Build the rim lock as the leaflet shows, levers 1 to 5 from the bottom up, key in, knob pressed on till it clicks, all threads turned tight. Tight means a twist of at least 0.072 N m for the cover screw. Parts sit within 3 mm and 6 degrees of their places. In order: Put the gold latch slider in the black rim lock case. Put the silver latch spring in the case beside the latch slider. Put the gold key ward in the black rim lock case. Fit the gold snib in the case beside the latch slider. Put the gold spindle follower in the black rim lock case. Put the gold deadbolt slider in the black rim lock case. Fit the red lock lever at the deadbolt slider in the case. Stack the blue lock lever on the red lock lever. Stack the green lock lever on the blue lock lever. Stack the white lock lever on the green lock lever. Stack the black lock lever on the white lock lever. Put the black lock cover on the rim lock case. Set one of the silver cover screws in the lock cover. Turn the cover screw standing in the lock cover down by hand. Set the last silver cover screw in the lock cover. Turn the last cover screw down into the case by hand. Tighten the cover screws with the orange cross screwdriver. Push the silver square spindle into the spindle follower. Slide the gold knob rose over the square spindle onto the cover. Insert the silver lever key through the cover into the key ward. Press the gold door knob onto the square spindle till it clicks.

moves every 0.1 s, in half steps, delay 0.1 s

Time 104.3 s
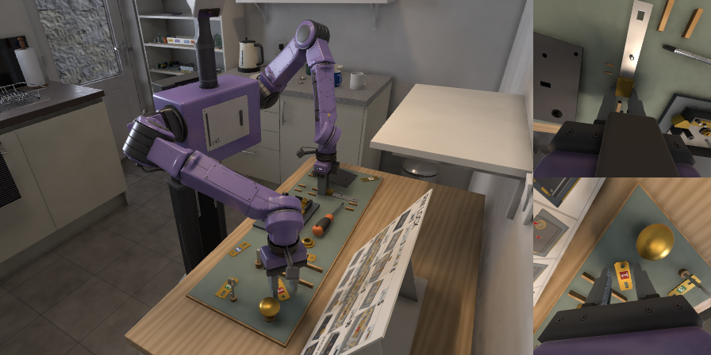C530 R507661392500600500406500466039e434577421 L546666507500600500453500412024e537542555

L495458497500508500500
L476444489500538500500e495482541
L455442482500572500500e503488540
L439450473500600500500e512498532
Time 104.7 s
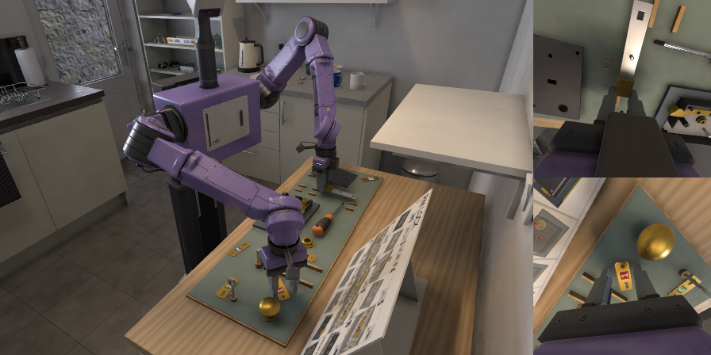C530 R507661392500600500406500466039e434577421 L543659506499600500439500421024e536540560

L433458467498614499500e520506522
L432468466498620499500e524516511
L430474465498622499500e526522503
L429476467500624500500e528526495
